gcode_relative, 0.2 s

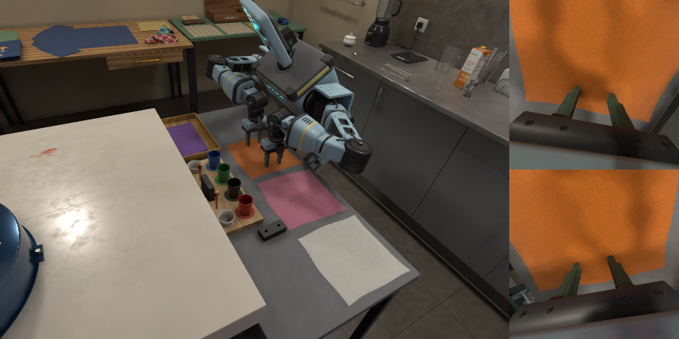R 356 120 815, 0 0 -100, 100 1 0, 49. L 353 286 816, 0 0 -100, -100 0 0, 50. Base. Camera 936 1087 1604, -40 -65 -65, -88 47 7

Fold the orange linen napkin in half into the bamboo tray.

T1 G91 G1 X0.1 Y0.0 Z-2.7
T2 G91 G1 X0.0 Y-0.1 Z-1.7
